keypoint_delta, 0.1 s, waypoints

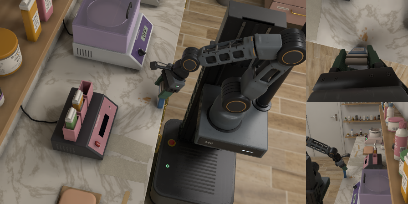R 164 1111 834, -45 89 -10, -20 1 98, 52. Camera 2097, 9 82 57, 99 -12 0

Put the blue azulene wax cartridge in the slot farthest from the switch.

R493471499498500510501499490
